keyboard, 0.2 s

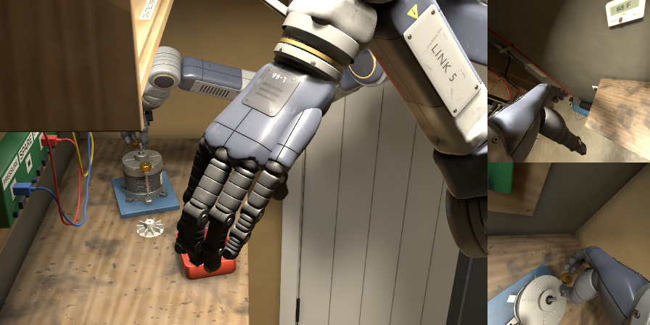R -246 702 1373, 0 100 0, -64 0 77, 29, tips 15 25 124, 24 69 125, 6 70 126, -10 40 62, -22 40 54. L -7 326 497, -7 100 6, 66 1 75, 96, tips 15 12 123, 21 -106 124, 4 -106 125, -13 -107 122, -28 -104 102. Base. Camera 1678, 0 48 88, 100 0 0

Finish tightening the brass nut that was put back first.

R> q1 ring 0 0 1 little -1 1 -1
